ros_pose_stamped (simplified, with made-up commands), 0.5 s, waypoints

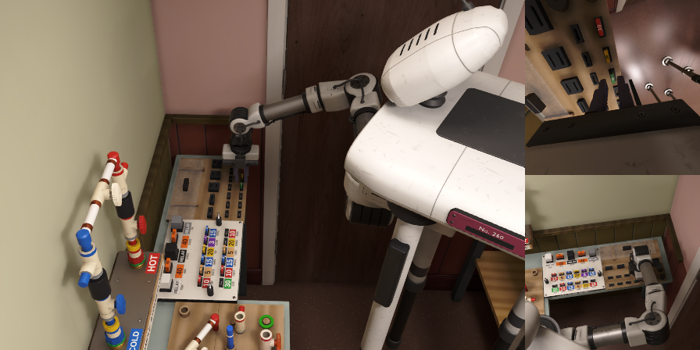R 722 -149 45, 0 1 -100, -84 -55 0, 18. Base. Camera -33 845 1156, 42 -62 -66, -82 -57 1
pose: {position: {x: 0.7220, y: -0.1490, z: 0.0448}, orientation: {x: -0.880, y: 0.475, z: 0.001, w: 0.002}}
gripper: {position: 0.0182}
base: {forward: 0.0000, left: 0.0000, turn_left: 0.000}

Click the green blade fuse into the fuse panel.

pose: {position: {x: 0.7221, y: -0.1489, z: 0.0251}, orientation: {x: -0.880, y: 0.475, z: 0.001, w: 0.003}}
gripper: {position: 0.0112}
base: {forward: 0.0000, left: 0.0001, turn_left: 0.000}
